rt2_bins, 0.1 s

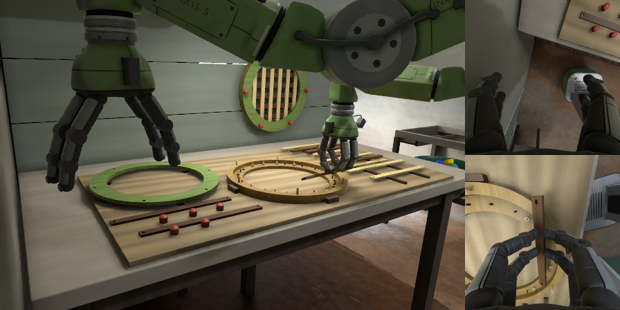R 487 -116 73, 0 -1 -100, -97 24 0, 3, tips 18 -12 145, 18 7 143, -18 8 143, -18 -13 147. L 457 545 218, 0 0 -100, 0 -100 0, 126, tips 18 74 147, 18 -74 147, -18 -74 147, -18 74 147. Base. Camera 47 762 350, 67 -70 -25, -72 -70 3

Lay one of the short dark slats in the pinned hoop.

0 133 139 127 128 128 128 254 128 128 128 128 128 128 128 128 128 128 129 127 128 128 128 128 128 128 0 128 128 128 128 128 128 128 128 128 128 128 128 128 128 128
